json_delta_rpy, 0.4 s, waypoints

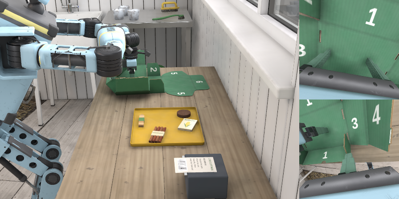R 431 -66 97, 2 14 -99, -18 -97 -14, 0. L 549 64 15, 1 0 -100, -19 -98 0, 109. Base. Camera 204 -1667 669, 22 89 -40, 97 -25 -3

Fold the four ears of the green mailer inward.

{"right": {"position": {"x": 46.6, "y": -8.2, "z": -10.9}, "rotation": {"roll": -0.3, "pitch": -0.3, "yaw": -0.3}}, "left": {"position": {"x": -0.5, "y": 1.8, "z": -18.9}, "rotation": {"roll": 0.6, "pitch": 0.4, "yaw": 0.0}}}
